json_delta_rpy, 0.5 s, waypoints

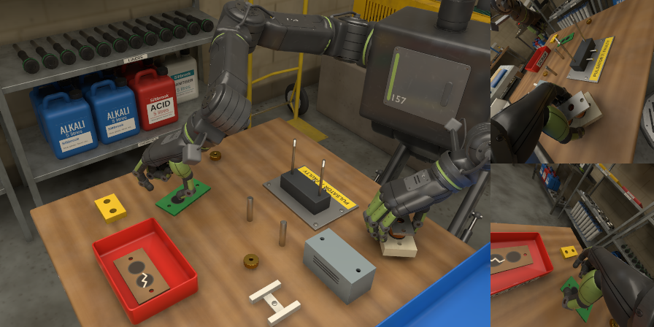R 628 -250 875, 4 -6 -100, 42 -90 7, 29, tips 16 17 114, 15 77 115, 6 43 72, -10 40 63, -21 39 57. L 385 100 832, 0 1 -100, -59 81 1, 50, tips 15 -13 125, 20 -78 125, 4 -78 125, -12 -78 122, -28 -74 109. Base. Camera 1013 278 1416, -61 -52 -60, -65 76 0

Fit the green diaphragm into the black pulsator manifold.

{"right": {"position": {"x": -45.4, "y": -31.5, "z": -24.7}, "rotation": {"roll": 3.4, "pitch": 2.1, "yaw": -19.9}, "grip": 0.40, "thumb": {"thumb_x": -1.3, "thumb_y": -6.6, "thumb_z": 0.0}, "index": {"index_x": -0.6, "index_y": 6.3, "index_z": -0.5}, "middle": {"middle_x": 0.0, "middle_y": 0.2, "middle_z": 2.3}, "ring": {"ring_x": 0.0, "ring_y": 0.0, "ring_z": 2.7}, "little": {"little_x": -0.1, "little_y": -0.1, "little_z": 2.7}}, "left": {"position": {"x": 0.0, "y": 0.0, "z": 1.2}, "grip": 0.37, "thumb": {"thumb_x": 0.1, "thumb_y": -30.2, "thumb_z": -6.1}, "index": {"index_x": -0.7, "index_y": 16.9, "index_z": -3.6}, "middle": {"middle_x": 0.4, "middle_y": 8.9, "middle_z": -2.0}, "ring": {"ring_x": -0.1, "ring_y": 4.0, "ring_z": -0.8}, "little": {"little_x": -0.1, "little_y": 0.2, "little_z": 0.0}}, "base": {"forward": 0.0, "left": 0.1, "turn_left": 0.0}}
